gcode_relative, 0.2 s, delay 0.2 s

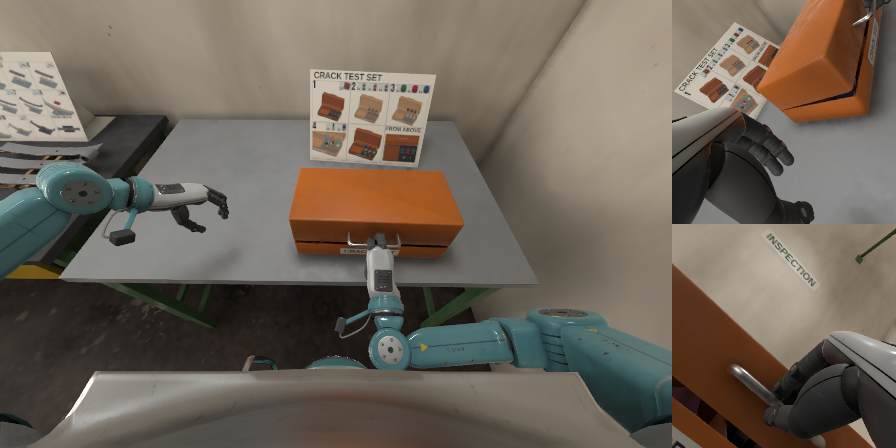R 396 -86 937, 84 -4 -54, 54 -3 84, 1, tips 15 38 125, 21 54 126, 4 54 126. L 442 294 973, 6 -6 -100, -71 70 -9, 40, tips 15 -19 124, 21 -75 125, 4 -74 125. Base. Head 0 54. Camera 127 -1 1399, 58 0 -81, 0 -100 0

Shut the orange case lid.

T1 G91 G1 X-0.4 Y0.0 Z-1.5 A0.0 B0.0 C0.0 S0.6
T1 M100 (thumb) 0.2 1.5 -0.6
T2 G91 G1 X0.0 Y0.0 Z0.0 A0.0 B0.0 C0.0 S40.4
